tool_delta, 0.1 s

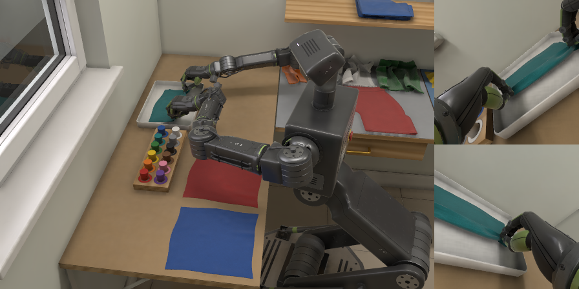R -139 1107 1788, -41 91 10, -86 -42 29, 0, tips 16 49 121, 24 53 124, 6 53 124, -10 43 56, -22 42 51. L -172 1108 1585, -36 92 17, 87 40 -30, 0, tips 13 -47 120, 23 -45 124, 5 -58 123, -10 -43 56, -22 -42 51. Base. Camera 1141, -1 62 78, 100 1 0

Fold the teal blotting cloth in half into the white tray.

R500495502501500499500t502517491i497490495m498491494r500500500l500500500 L500505503499499499500t505485493i496511494m501508496r500500500l500500500 B500500500
